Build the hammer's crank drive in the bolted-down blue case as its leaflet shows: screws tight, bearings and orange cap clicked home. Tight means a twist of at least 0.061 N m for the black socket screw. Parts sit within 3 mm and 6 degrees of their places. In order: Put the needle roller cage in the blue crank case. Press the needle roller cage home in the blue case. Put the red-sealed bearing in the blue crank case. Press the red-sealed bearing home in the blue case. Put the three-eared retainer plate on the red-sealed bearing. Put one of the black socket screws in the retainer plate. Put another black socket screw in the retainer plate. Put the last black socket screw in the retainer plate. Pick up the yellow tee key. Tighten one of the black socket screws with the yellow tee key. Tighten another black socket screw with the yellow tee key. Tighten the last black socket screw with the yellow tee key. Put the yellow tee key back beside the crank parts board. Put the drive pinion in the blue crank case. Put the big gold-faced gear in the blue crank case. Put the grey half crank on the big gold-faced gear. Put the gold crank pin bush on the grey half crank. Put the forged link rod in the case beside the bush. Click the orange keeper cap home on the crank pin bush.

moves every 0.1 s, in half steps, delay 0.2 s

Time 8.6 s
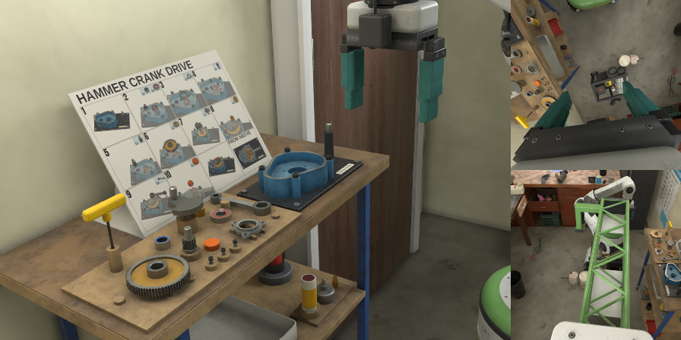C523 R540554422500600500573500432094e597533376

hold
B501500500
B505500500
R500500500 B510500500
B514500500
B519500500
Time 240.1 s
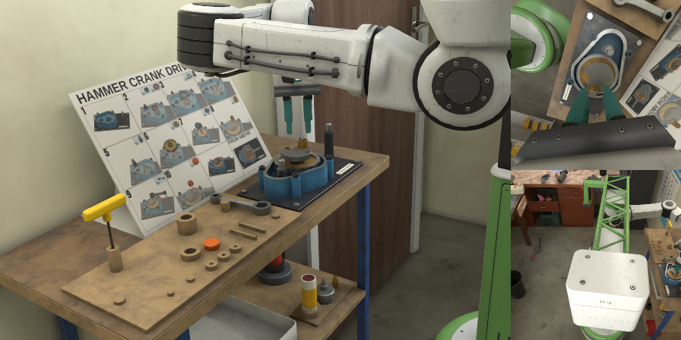C523 R517599539500600499400500503028e482534465

R459520458494464499500e481506460
R461520457494464499500e481506457
R461518457493464497500
R461518457495464496500
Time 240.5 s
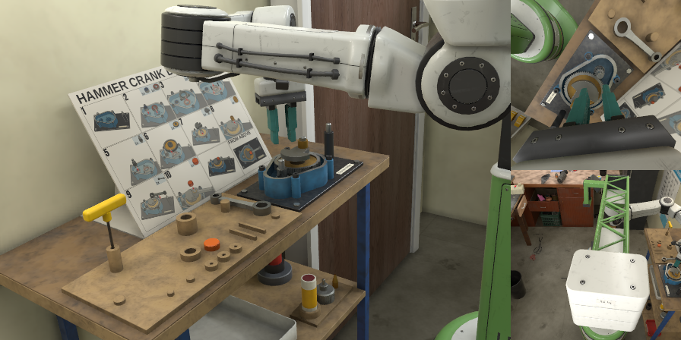C523 R507601529501600495404500473026e477534456

R461520457495464496500
R461520457495464496500
R461518459495464496500e488504457
R462520458496464498500
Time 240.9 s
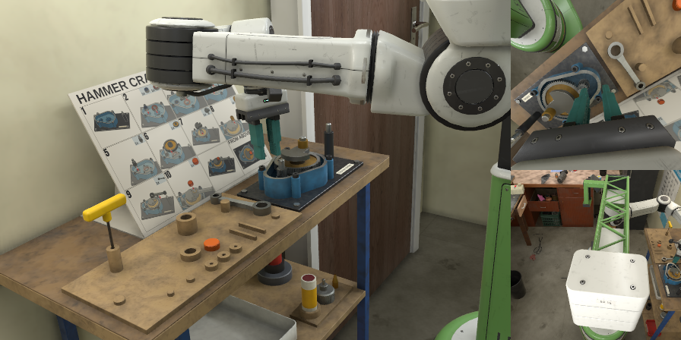C523 R499606520505600492414500448026e473537446

R463524460496464498500
R467528462495466496500
R474530467496468495500
R485528476498474497500
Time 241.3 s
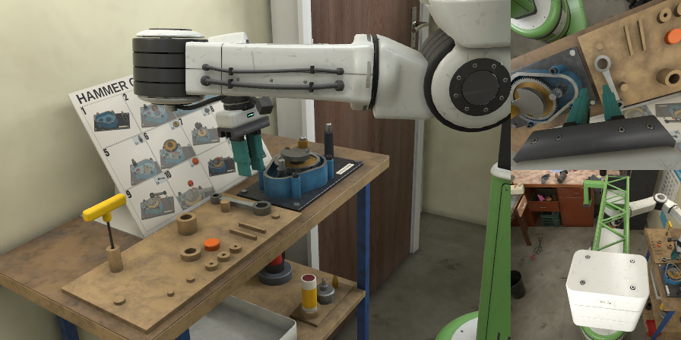C523 R491610511510599491432500427026e471539436

R493524487499482498500
R499514496499490498500
R499504498
hold
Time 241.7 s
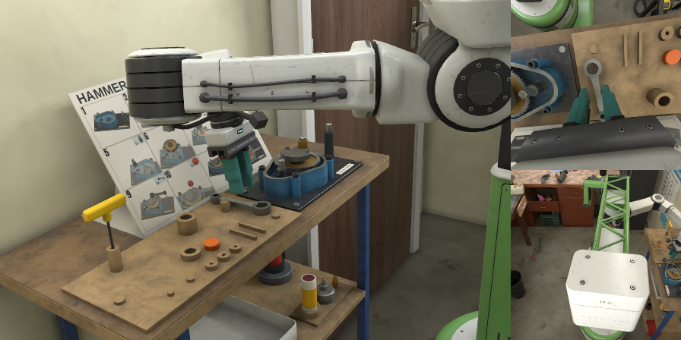C523 R487616506514599491447500415026e470544430

hold
R502510499
R503522498500502500500e501506504
R503530498
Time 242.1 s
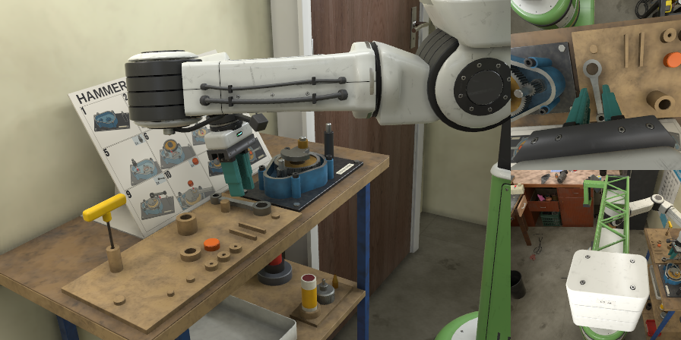C523 R487617506515598491449500414026e470544430

R503528498
R504522499
R504514499
hold
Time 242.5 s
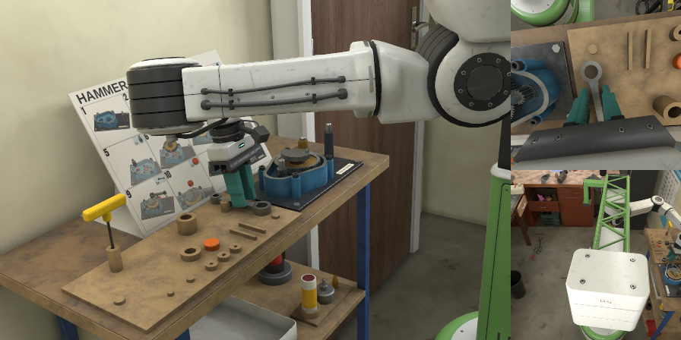C523 R487623505515598491448500415026e470547431

hold
hold
hold
R500500500500500500474
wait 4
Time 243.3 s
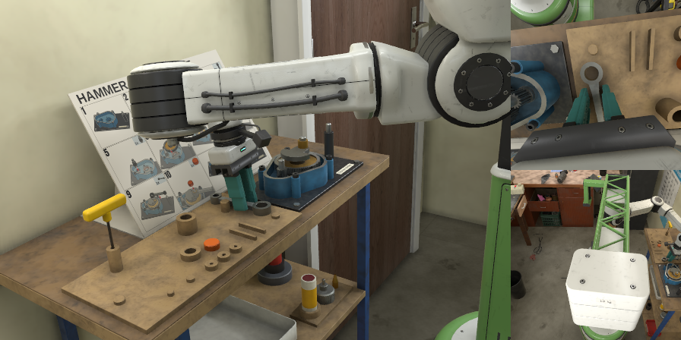C523 R488625505515598491448500415026e470548431

hold
R500498500
hold
hold
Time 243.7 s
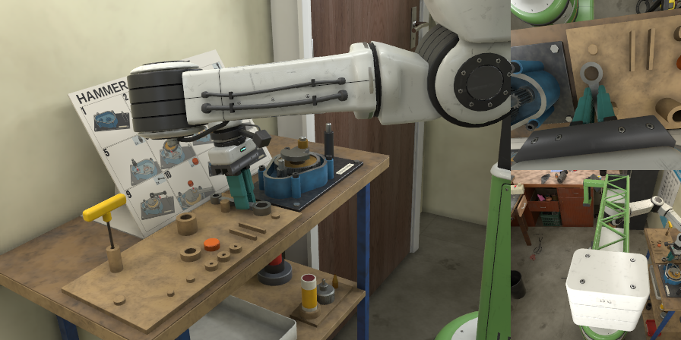C523 R488625505515598491448500415012e470548431

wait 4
R500496500
hold
hold
hold
R497476502
R495454506500502500500
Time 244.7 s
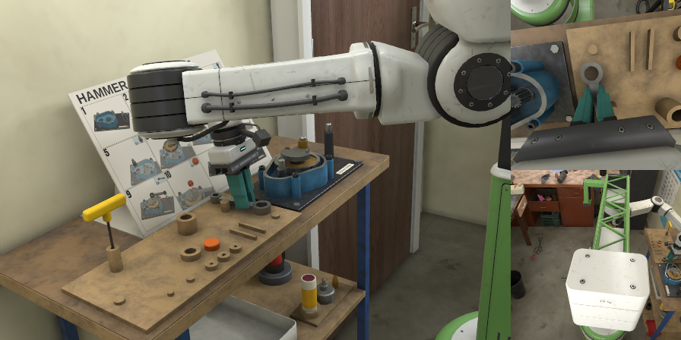C523 R488624505515598491448500415012e470548430

R501448512501514502500
R510454517500528500500e502470523
R520462528500536500500e507470540
R525470534500538500500
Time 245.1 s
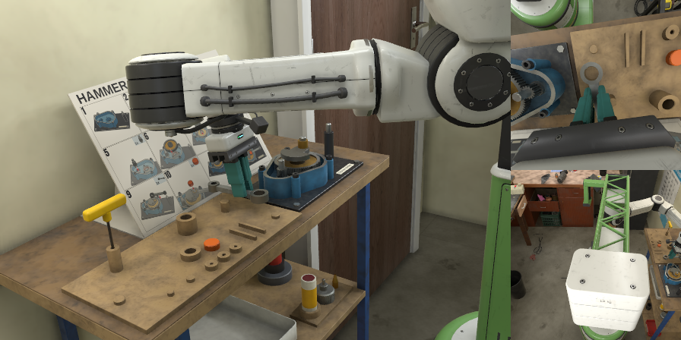C523 R487617506514599490444500417012e470544431

R530476535500538500500
R530478535500538500500
R533480535500538500500
R531480536500538500500
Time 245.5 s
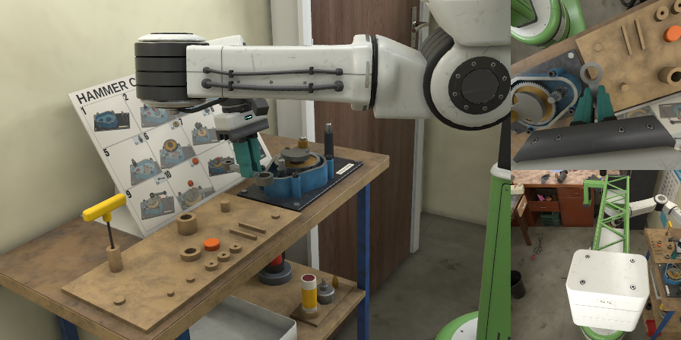C523 R491611512512598487426500433012e472540440

R533482535501538502500e518486551
R533482535501538502500e519486550
R533482535500536500500e520490548
R531482536500536500500e521488546
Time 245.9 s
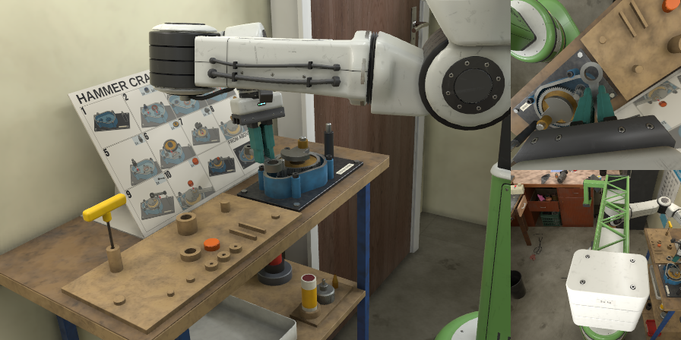C523 R499607520507598484408500460012e475538450

R533480538500538500500
R533482538500538500500
R534482537500538500500
R534482537502538499500
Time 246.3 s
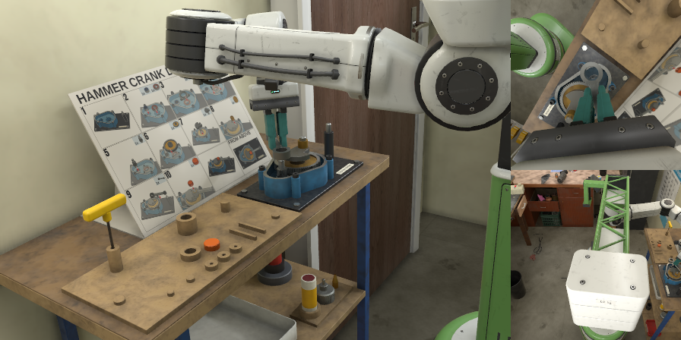C523 R506603528502598483401500487012e479535461

R531482536500538500500
R531482536501536502500e528484539
R533482538501536502500e531486542
R533484538500538500500e531488539
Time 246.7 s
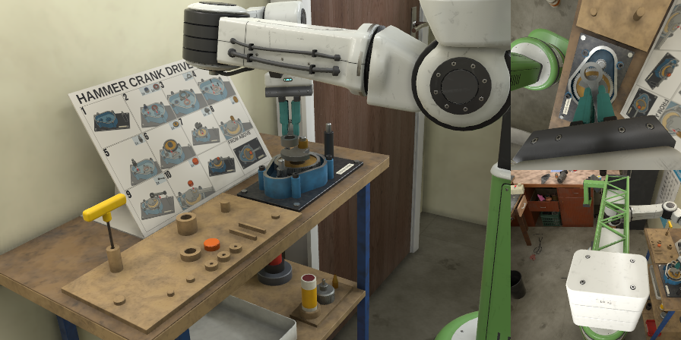C523 R513599536498598483401500516012e485534470

R534490540500538500500
R533496538500536500500
R526504528500532500500
R516516518502526499500
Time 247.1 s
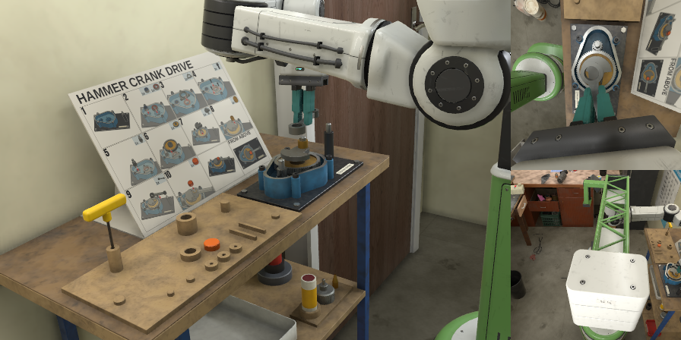C523 R521597544492598484409500542012e492532478

R507518510502516499500
R502514503
hold
hold
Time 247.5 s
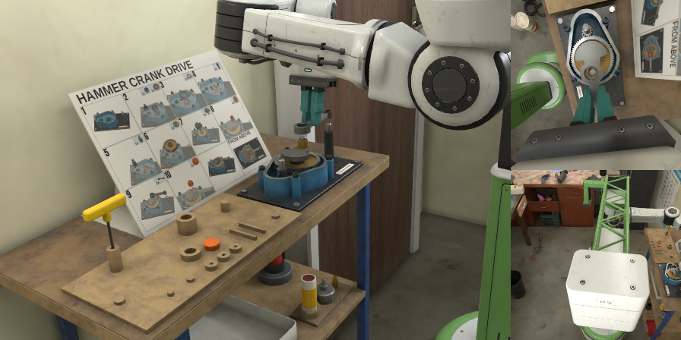C523 R524599549490599486419500559012e495534483

hold
R500500500
R501506502
R501510502
R502510499
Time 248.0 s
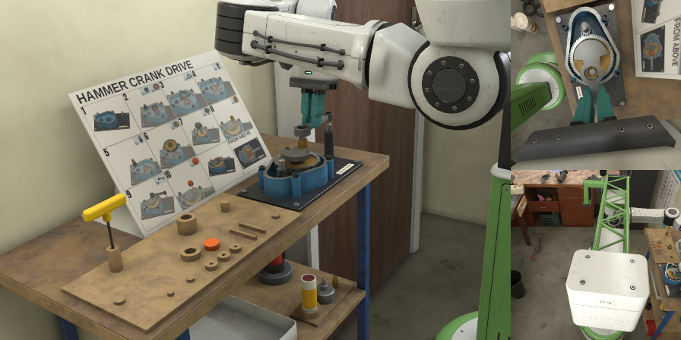C523 R524600549490599486419500559012e495535483

R502508499
R500508500
R500508500
R500510500
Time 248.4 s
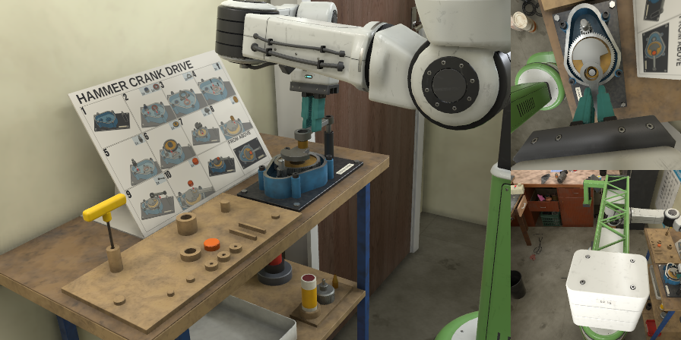C523 R525603549490599486419500559012e495536483

R500512500
R500508500e504498505
R500508500
R500508500
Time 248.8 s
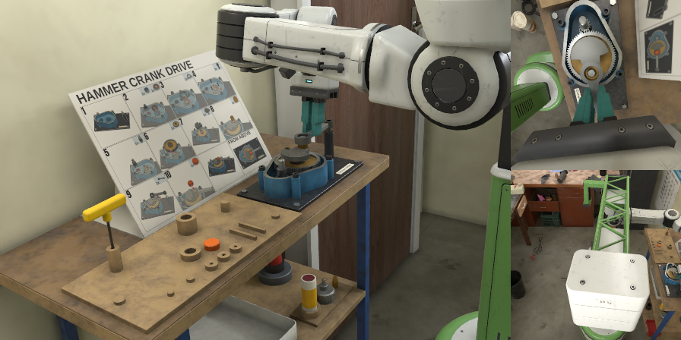C523 R525605549490599486419500559012e495538483

R500508500
R500506500
hold
hold
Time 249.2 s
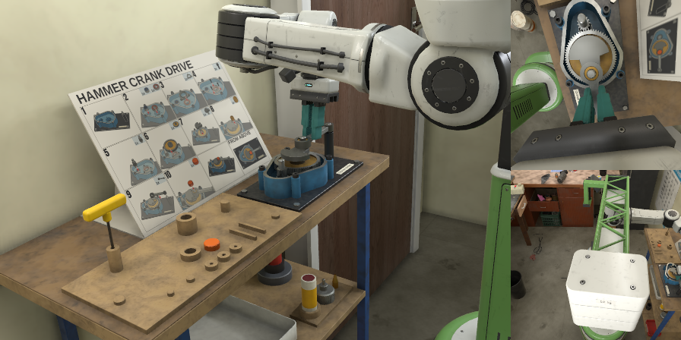C523 R524607549490599486419500559012e495538483

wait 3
R500502500
hold
hold
R500498500
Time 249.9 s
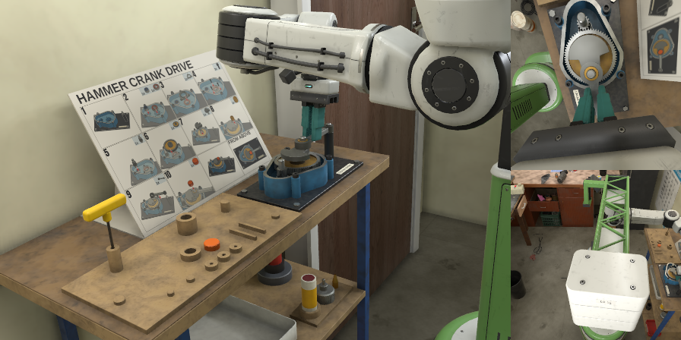C523 R524608549490598486419500559012e496538483

hold
hold
hold
R500500500500500500510
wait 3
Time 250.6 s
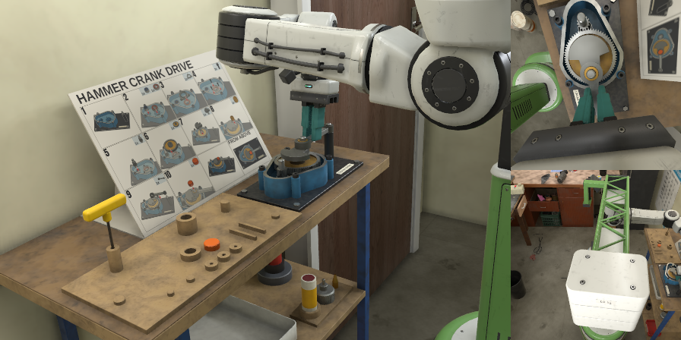C523 R524608549490599486419500559012e495538483

hold
hold
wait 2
R502480499500500500514
R498462494
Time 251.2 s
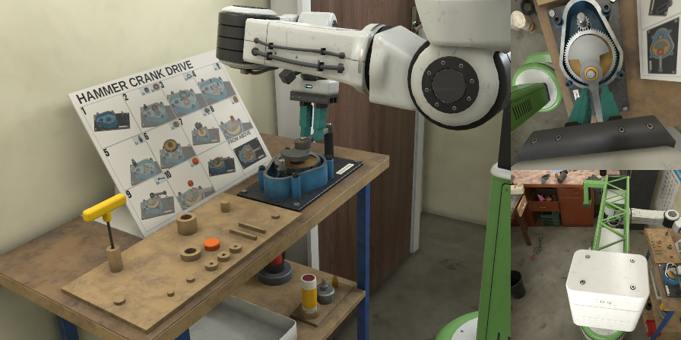C523 R524608549490599486419500559022e495538483

R480460470502506499500
R461470439503512498500e449474436
R447488417503516498500e435480411
R444506410505516496500e436494401
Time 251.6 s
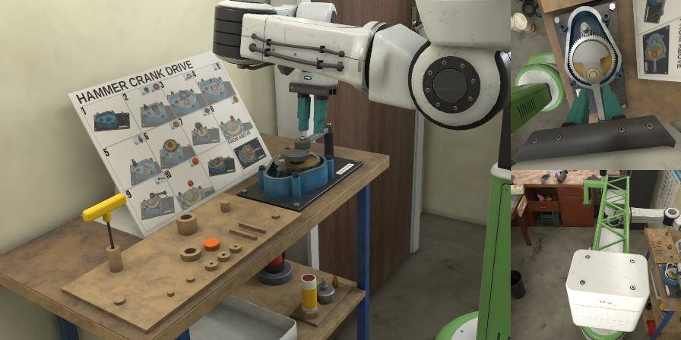C523 R523602546490599487420500561032e493535480

R440516407504516495500e439508396
R440518407502518496500e447508393
R442518406502518496500e457504393
R442518406504516495500e463506384
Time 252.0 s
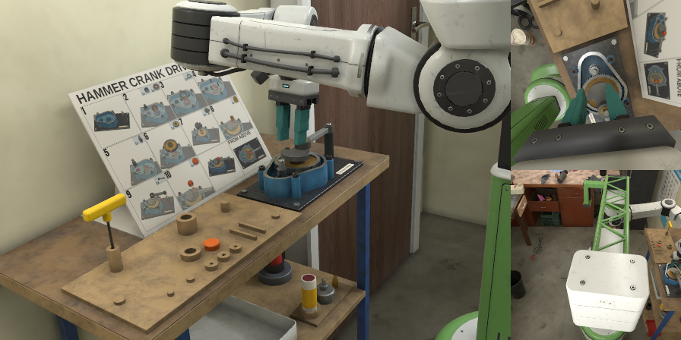C523 R511602528491599492428499570036e479533460

R442518406504516495500e470510381
R442518406502516496500e480510384
R442518406502516496500e487510381
R442518406502516496500e496512382
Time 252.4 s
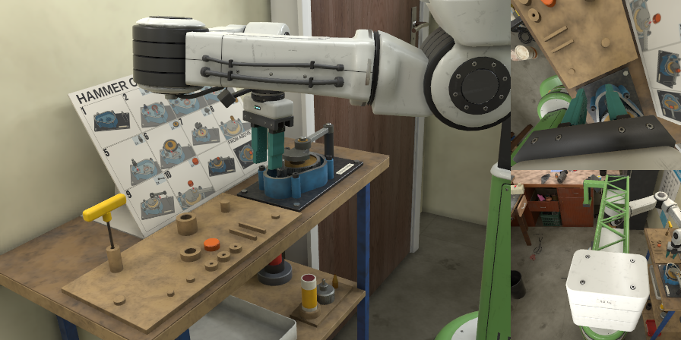C523 R498606508493600496438499578036e471535435

R442518406501516494500e504512383
R443518408501516494500e512512390
R444522410502516496500e518512393
R450528418502516496500e522516408
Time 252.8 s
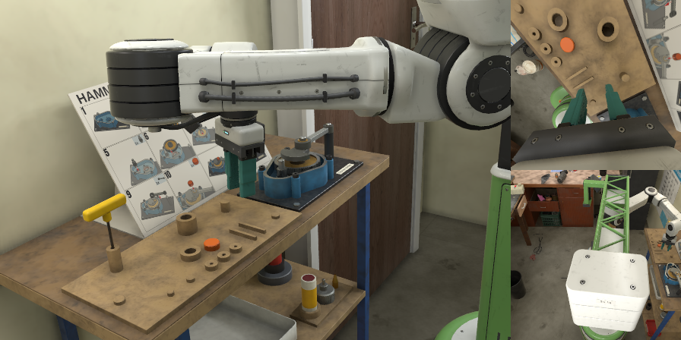C523 R485610487496600498448500585036e469537409

R464532440502512496500e517522435
R478530466500508497500e510520466
R489522485e503512488
R498510494500502500500e500504497
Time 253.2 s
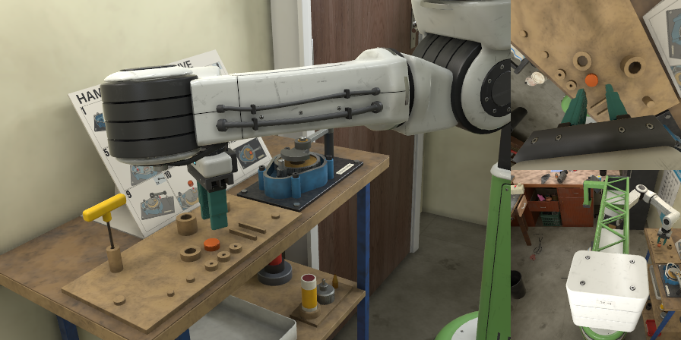C523 R475616470500600500458500591036e473541390

hold
hold
R501516502
R501530502
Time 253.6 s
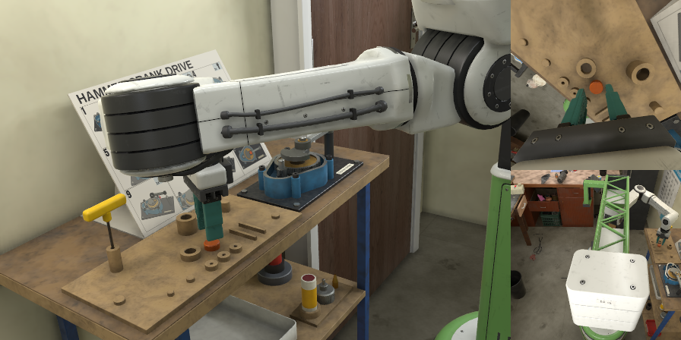C523 R473618468500600500460500592036e474542388

R500530500
R500520500
R500510500
hold
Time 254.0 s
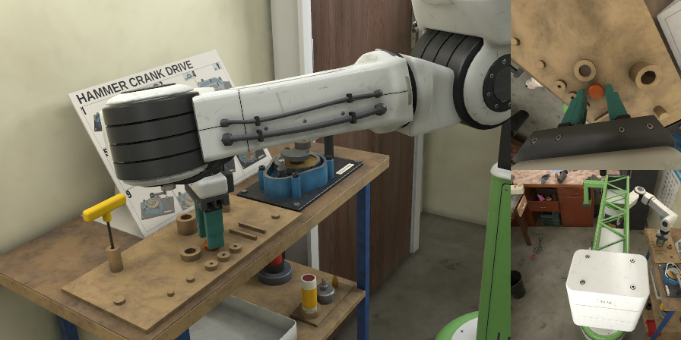C523 R474623469500600500460500592036e474546388

R500500500
hold
R500500500500500500464
hold
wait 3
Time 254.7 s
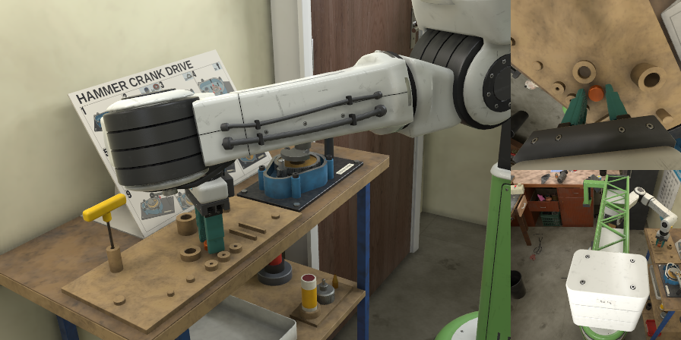C523 R473625469500600500460500592036e474547388

hold
hold
hold
hold
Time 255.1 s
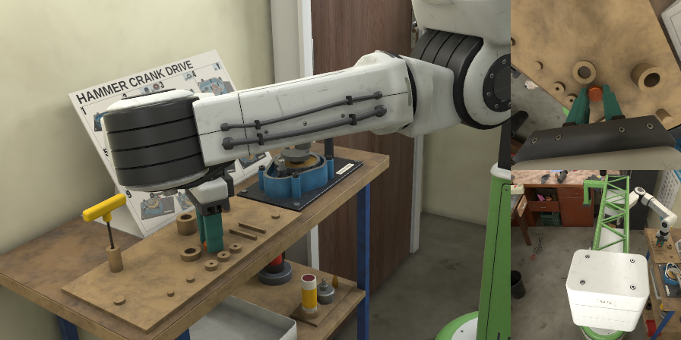C523 R473625469500600500460500592026e474547388

hold
R501490502
R502480503
R511464519
R524454537e487474534
R538454559e483474559
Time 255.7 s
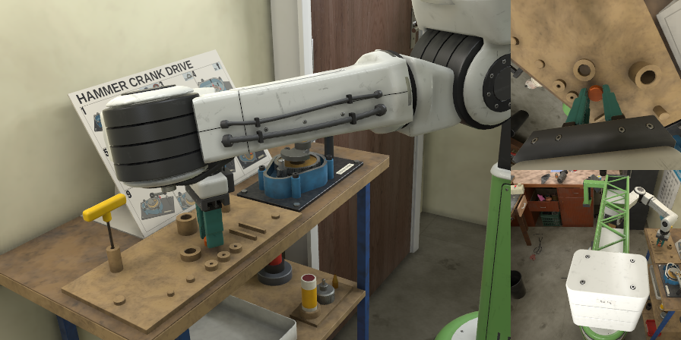C523 R474622469500600500460500592026e474546388

R547464575
R551470584e483488589
R551472584e487486591
R551472584e491488590
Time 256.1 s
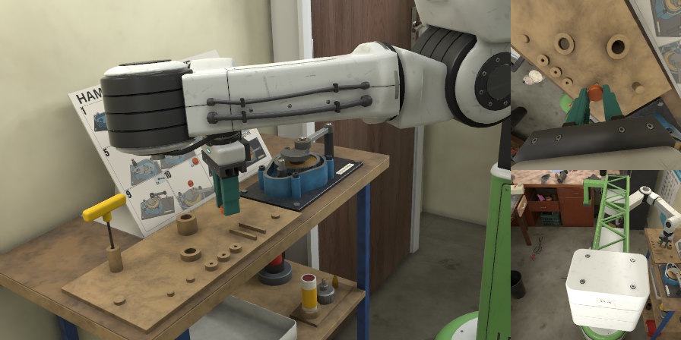C523 R482613483500600500460500592026e471541400

R552472586e498486596
R554474584
R553472583
R551472584
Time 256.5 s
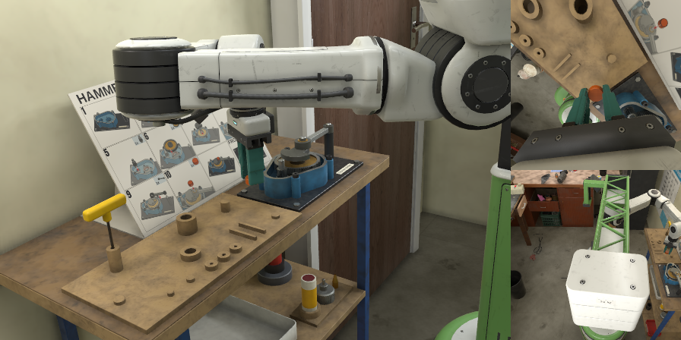C523 R492608499500600500460500592026e469538420

R551474584e519484595
R552472586
R552474586
R553478583
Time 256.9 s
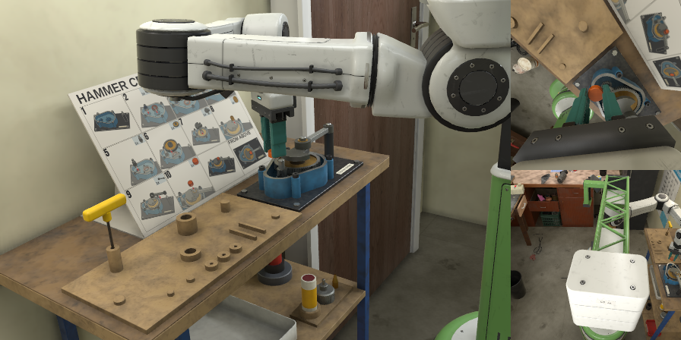C523 R505601519500600500460500591026e472536441

R550480580e537490582
R542498568e535494569
R530516552
R517520527
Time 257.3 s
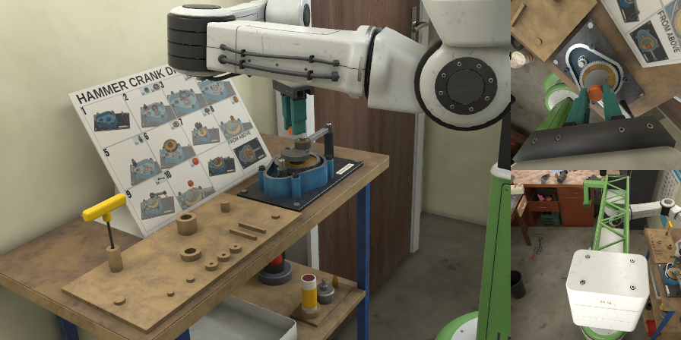C523 R516597537500600500460500592026e479534460

R506514508
R500508500
hold
hold
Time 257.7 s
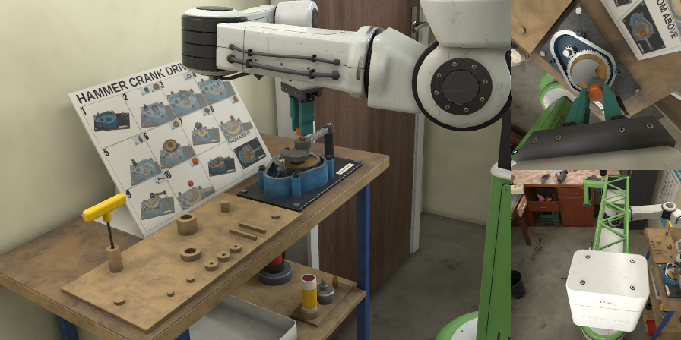C523 R519601542500600500460500592026e483536468

hold
R500500500
R500504500
R500508500
R500508500
R500508500
R500506500
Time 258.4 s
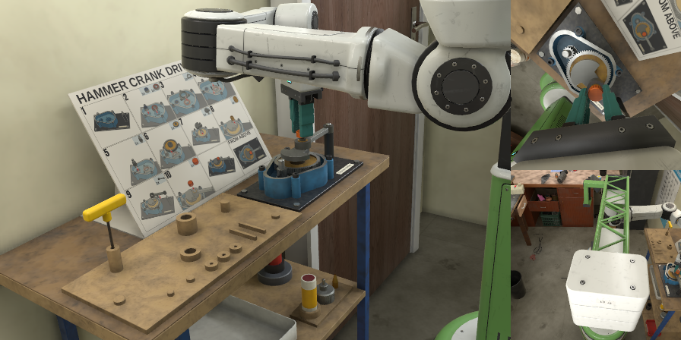C523 R519602542500600500460500592026e483537468

hold
hold
R502504499
R502510499
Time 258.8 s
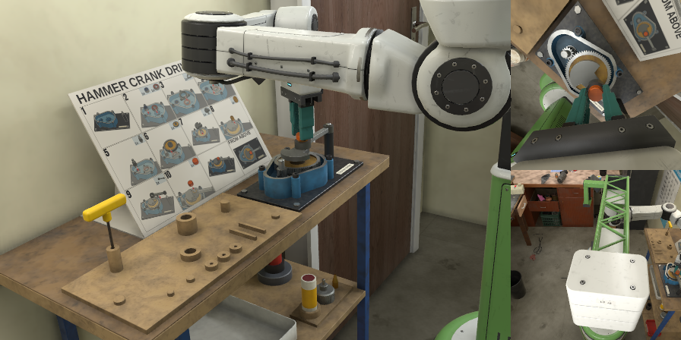C523 R519603542500600500460500592026e483538468

R500510500
R500512500
R500514500
R500514500
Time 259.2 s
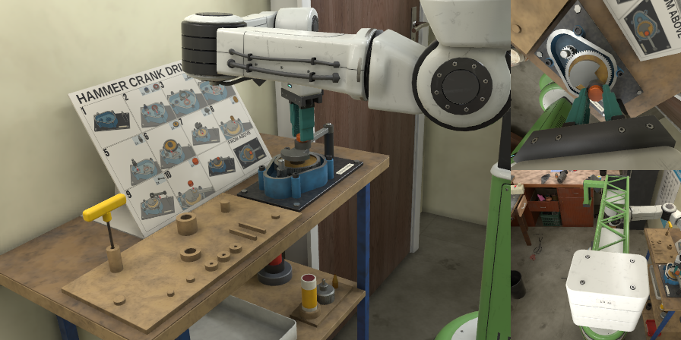C523 R519604542500600500460500592026e483538468

R499516498
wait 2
R500506500500500500533
R500498500
R500496500
R500492500
